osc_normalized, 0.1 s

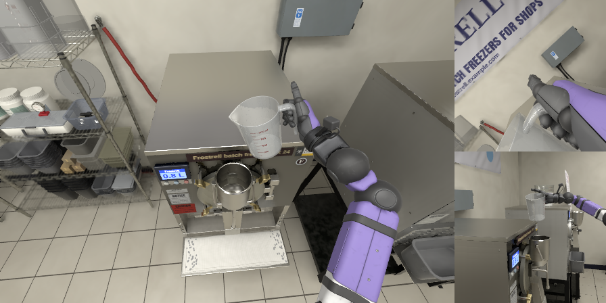R 715 -165 1560, 55 83 -8, 84 -54 10, 0, tips 54 100 78, 21 30 62, 5 27 57, -11 24 49, -29 42 73. Base. Head -5 48. Camera 278 -7 1875, 67 -6 -74, -9 -100 0

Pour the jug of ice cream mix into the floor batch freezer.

[0.080, 0.078, 0.044, 0.108, -0.008, -0.041, 1.00, 0.000, 0.000, 0.000, 0.000, 0.000, 0.000, 0.000, 0.000, 0.000, 0.000, 0.000, 0.000, 0.000, 0.000, 0.000, 0.000, 0.000, 0.000, 0.000, 0.000]
